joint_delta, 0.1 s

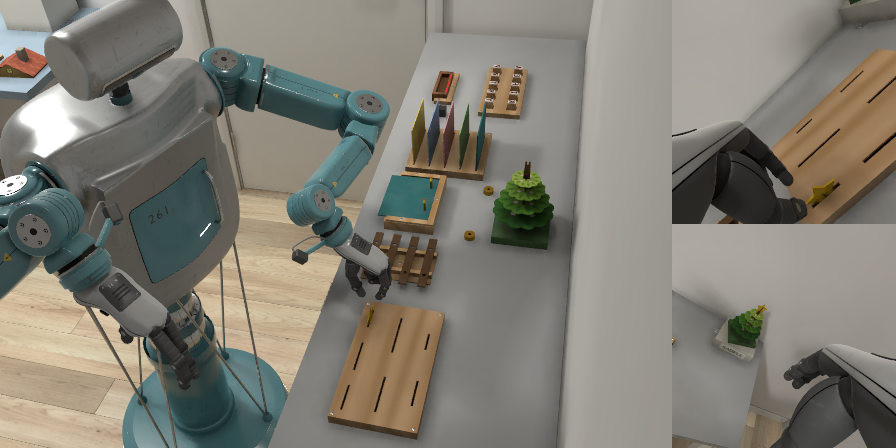R joints 104 63 -57 106 78 -98 38, 496 -334 391, 0 0 -100, 100 0 0, 96, tips 15 -12 123, 21 106 124, 4 106 125. L joints 74 34 -85 116 32 -98 99, 489 138 78, 0 0 -100, -94 -35 0, 9, tips 15 -30 125, 15 -63 126, 6 -44 74. Torso joints 287. Base. Camera 1097 -653 1133, -49 57 -66, 80 59 -8

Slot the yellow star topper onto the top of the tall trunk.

L499500499499499501499500t500500500i500500500m500500500 B500500500
